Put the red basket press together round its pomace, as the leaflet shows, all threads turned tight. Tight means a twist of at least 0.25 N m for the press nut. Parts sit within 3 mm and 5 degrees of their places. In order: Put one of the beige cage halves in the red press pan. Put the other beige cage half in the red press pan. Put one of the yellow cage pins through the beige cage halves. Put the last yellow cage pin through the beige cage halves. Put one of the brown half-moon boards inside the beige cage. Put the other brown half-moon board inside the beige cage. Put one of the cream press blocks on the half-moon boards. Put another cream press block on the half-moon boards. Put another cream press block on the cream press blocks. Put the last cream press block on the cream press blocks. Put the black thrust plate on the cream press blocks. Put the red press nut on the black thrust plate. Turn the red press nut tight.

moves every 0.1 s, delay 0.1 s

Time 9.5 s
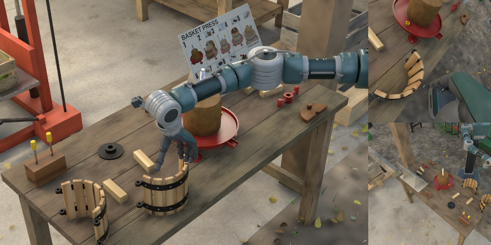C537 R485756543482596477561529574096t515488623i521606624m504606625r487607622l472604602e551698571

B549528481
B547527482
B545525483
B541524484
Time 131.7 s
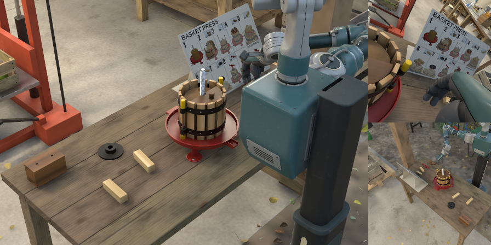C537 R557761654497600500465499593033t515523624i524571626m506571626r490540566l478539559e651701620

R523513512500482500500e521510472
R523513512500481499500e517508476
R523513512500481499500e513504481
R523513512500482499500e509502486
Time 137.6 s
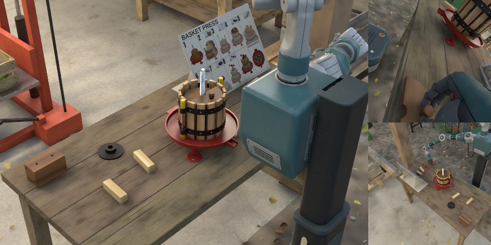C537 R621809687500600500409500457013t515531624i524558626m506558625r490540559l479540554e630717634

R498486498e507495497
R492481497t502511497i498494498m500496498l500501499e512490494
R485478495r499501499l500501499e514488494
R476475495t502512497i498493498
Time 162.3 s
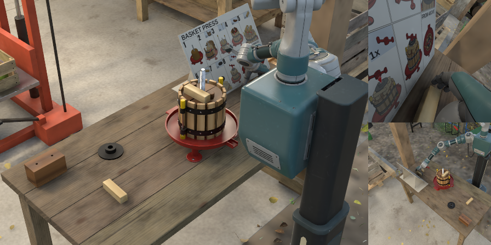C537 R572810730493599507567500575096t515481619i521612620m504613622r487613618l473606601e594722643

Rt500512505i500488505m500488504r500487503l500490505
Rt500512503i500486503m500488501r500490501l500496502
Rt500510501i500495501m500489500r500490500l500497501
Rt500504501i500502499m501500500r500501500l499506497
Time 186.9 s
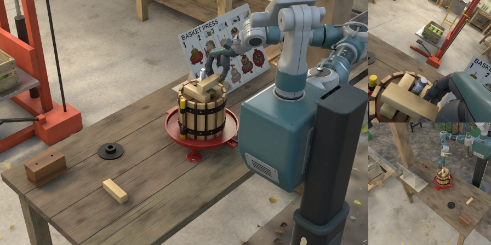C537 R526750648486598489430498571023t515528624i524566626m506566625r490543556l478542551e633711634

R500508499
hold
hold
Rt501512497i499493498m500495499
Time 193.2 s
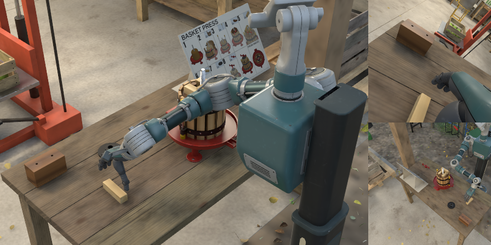C537 R442799575493600493435501576096t515481619i521613621m504613621r488613618l472611598e527742610

hold
hold
hold
R499504501501500501500
R498510502
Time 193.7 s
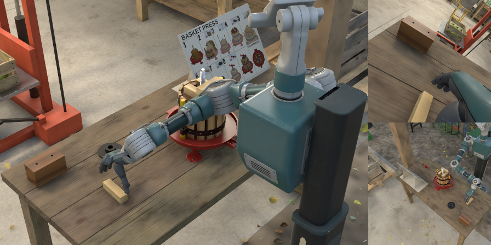C537 R442802575493599493435501576096t515481619i521613621m504613621r488613618l472611598e529746609

R499515502
R499517501
R500516500
R501513499
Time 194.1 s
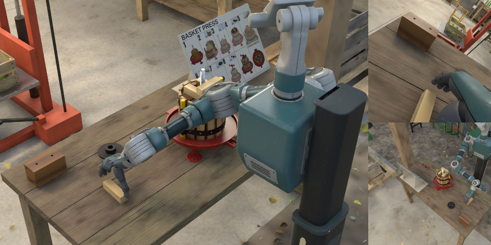C537 R441808576492599494435500576096t515481619i521613621m504613621r488613618l472611598e529749607

R501507499
hold
hold
Rt500504503i500493504m500495503r500495503l500494504
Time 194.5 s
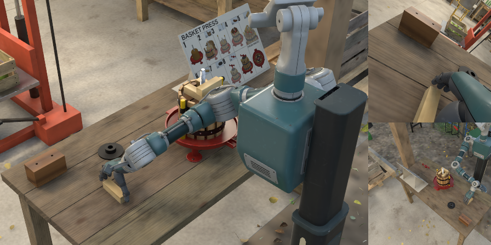C537 R441811576492599494435499576096t515481619i521613621m504613621r488613618l472611598e530751606

Rt500510505i500488505m500489504r500489504l500490507
Rt500512505i500485504m500488503r500488503l500490506
Rt500513503i500489502m500489502r500490501l500492504
Rt501500500i500504499m500489500r500489500l500495503
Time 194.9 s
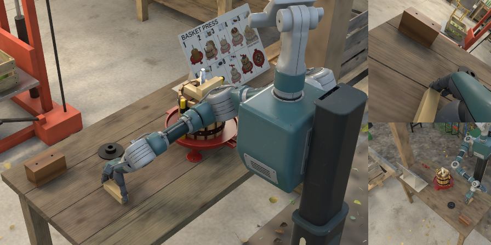C537 R441811576492599494435499576096t515486622i521601626m504602625r488602622l472600604e530751606

Rt500507502i499500500m500499500r500497500l500499501
Rt500520505i499493502m500499501
Rt500533505i500486503m500496501
Rt500533504i500484503m500492500
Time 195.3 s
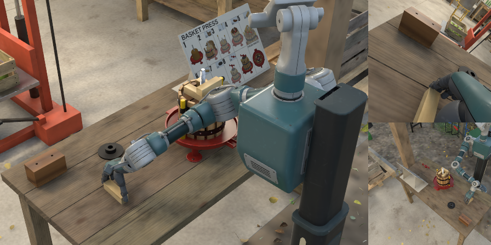C537 R441811576492599494435499576096t515488623i521602626m504601626r488597622l472598606e530751606

Rm500490500
Rt500529503i499482503
hold
R500501500
R500497500
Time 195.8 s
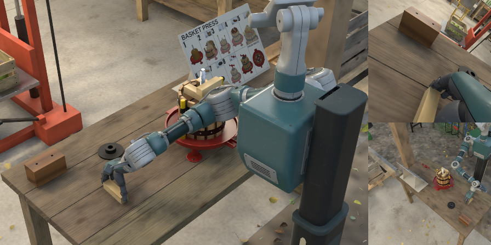C537 R441811576492599493435500576096t515490624i521602625m504601625r488597622l472598606e530751606

R501492501
R503485503500498501500e502491510
R506480508500495501500
R510476514500491500500
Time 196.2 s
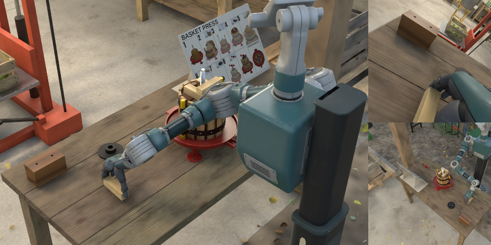C537 R442807577492599493434499575096t515491624i521602625m504601625r488597622l472598606e530749608

R514475520500488500500
R516472525500485500500
R519470528500483500500e529477537
R520467530500482500500e531473536
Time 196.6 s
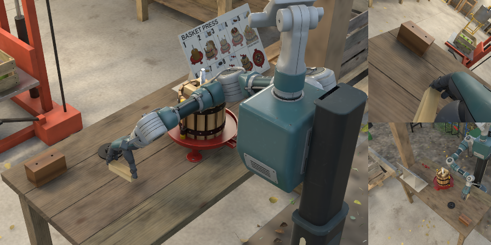C537 R448795587493599492420499560096t515491624i521602625m504601625r488597622l472598606e538743621

R520466530500482499500
R520467530499482499500
R519467530499482500500
R519467530500482500500
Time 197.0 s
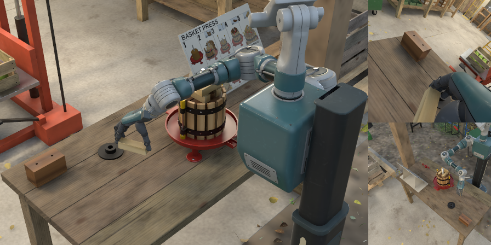C537 R457781600496599490407500537096t515491624i521602625m504601625r488597622l472598606e553731635

R519466529500481500500
R520467530500481499500
R520467530500482499500
R519466530500482499500
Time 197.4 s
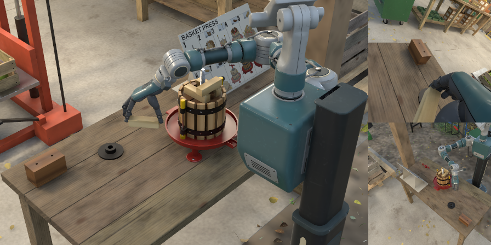C537 R466766614499599489400500509096t515491624i521602625m504601625r488597622l472598606e568721643

R519465529500481500500t500528504i500482504
R520465529500481500500
R521465529500482499500
R521466530500482499500
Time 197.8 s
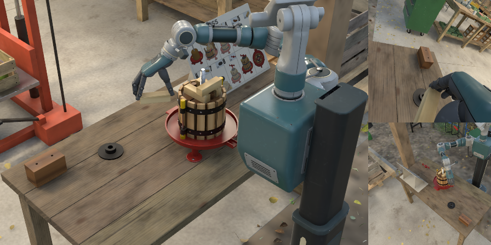C537 R475751627501599488402499482096t514489623i521602626m504601625r488597622l472598606e578716646

R522469529500481499500
R525475530500481499500e504490501
R528483531500481499500
R531491533500482499500
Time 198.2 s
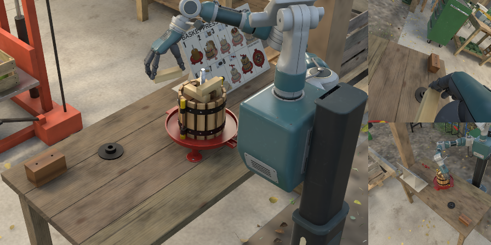C537 R486738641505599489411500455096t514489623i521601626m504600625r488597622l472598606e581712646

R534499533500482499500
R535506527500484499500
R533513516500487499500t502529504
R526515504500492500500
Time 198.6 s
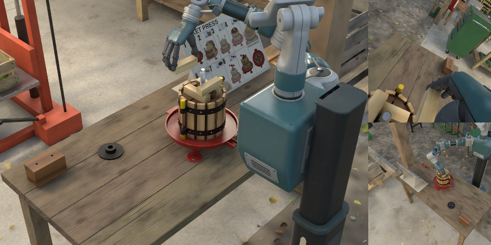C537 R501739654508599490425500434096t514489623i521601626m504600625r488597622l472598606e584712646

R517513495e515504501
R509509493501499499500
R503503495
R500501498
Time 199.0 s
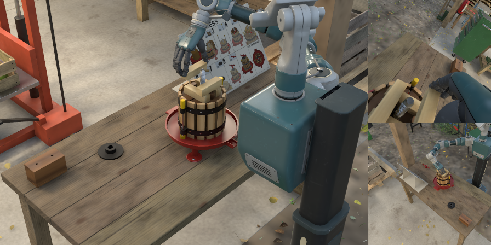C537 R508744653509599491428500430096t514489623i521601626m504600625r488597622l472598606e591714647

R500500499
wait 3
R500499498
hold
hold
R503504495499500502500
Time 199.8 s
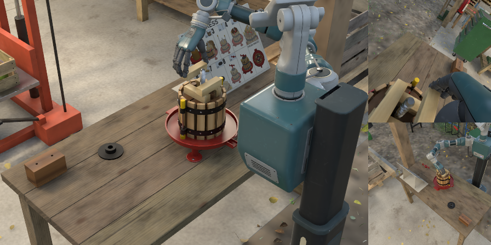C537 R508744653509599491428500430096t514489623i521601626m504600625r488597622l472598606e591714646

R506509493498501503500
R505513494498501502500
R502515496t503528504
R500515497
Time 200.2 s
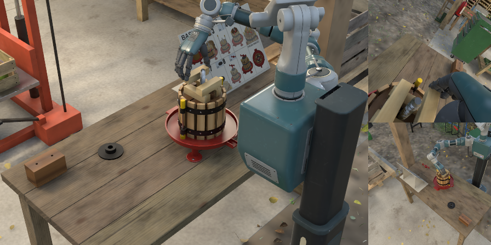C537 R510748651506599489428497431096t514489623i521601626m504600625r488597622l472598606e595717646

R500511498
R501505499
R500501499
R500501499t500528504
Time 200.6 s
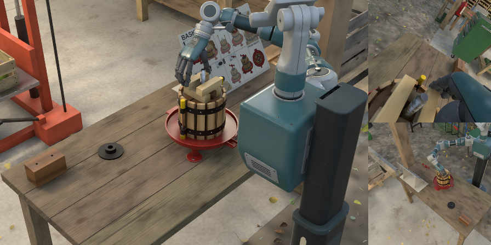C537 R509753651506599489428497431096t516489623i521601626m504600626r488597622l472598606e595719646

hold
hold
R501499499
R500497499
R500497499
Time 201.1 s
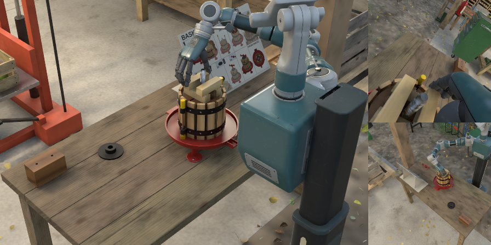C537 R510753651507599489428497431096t516489623i521601626m504600626r488597622l472598606e595719646

R500497500500499501500
R500499500
R500501499
R500502498
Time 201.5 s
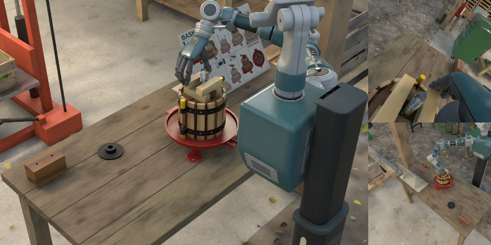C537 R510752652506599489428496430096t515489623i521601626m504600626r488597622l472598606e595719646

R500502498t499528504
hold
hold
Rt500521504i499487503m500493501
Rt500507502i500496501m500498500
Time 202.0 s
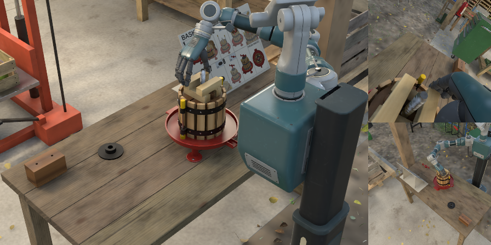C537 R509753652506599489428497430096t514489623i521601626m504600626r488597622l472598606e595719646

Rt500499500i500501500m500501500
Ri500501500r500502500l500501499
Rt500499499i500502499m500502500r500503500l500502499
Rt500497499i500503499m500503500r500503500l500503498
Rt500496498i500504498m500504500r500503500l499505498
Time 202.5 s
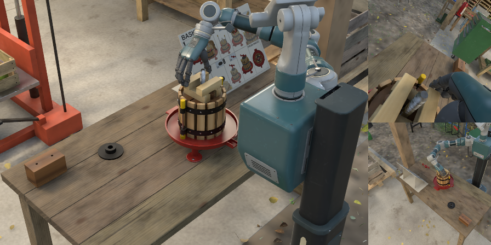C537 R509753652506599489428497430096t515486622i521603625m504602626r488600622l472598606e595719646

Rt500498498m500504499r500504500l499505498
Rt500501500i500503499m500505498r500509499l500506497
Ri500503499m500504498r500508498l501504497
Rt502500501l500504497
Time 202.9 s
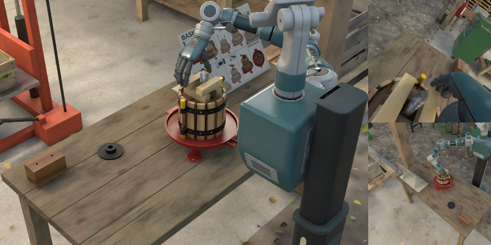C537 R509753652506599489428496430096t515484621i521608623m504607625r488605621l472603603e595719646

R500495498t501500500l500504498
R500490499
R500485499i500504498
R499483500t499500500
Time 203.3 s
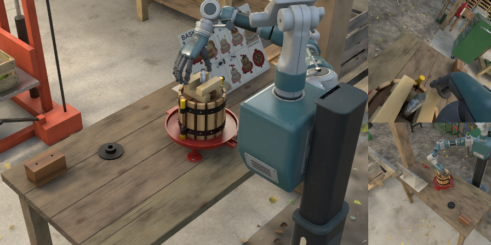C537 R509750652506599489428496430096t516485621i521605624m504609623r488610620l472608600e595719646

R496480501
R495479502500500499500e490489501
R495482502e490489501
R497486502
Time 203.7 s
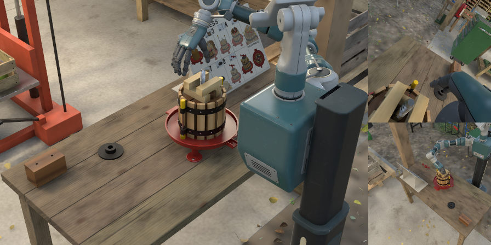C537 R508742653506599489428497430096t515484621i521606624m504609623r488610620l472608600e592715646

R499492500
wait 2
R500500499
hold
Rr500499500
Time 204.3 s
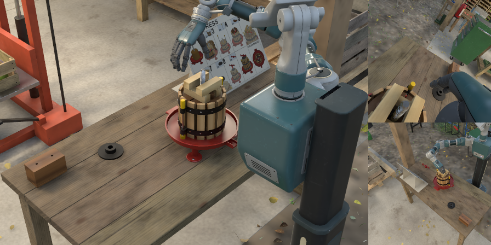C537 R507739654506599489428497430096t515484621i521606624m504609623r488610620l472608600e590713647

Rt500501501i501502499m501499501r500478502l500493504
Rt500502501i502501500m502498501r501446488l503462507
Rt500503502i503501500m502497502r502435458l507436486
Rr502458448l506443458
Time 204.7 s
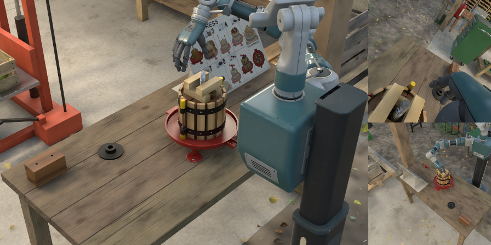C537 R507739654507599489428497430096t515485622i522604625m505609624r488582620l473594606e590713647

Rr502485464l505473455
Rl501496477
Rr500500498
R498499498500501500500t500504502i500497501m500497500r500501496l500501497
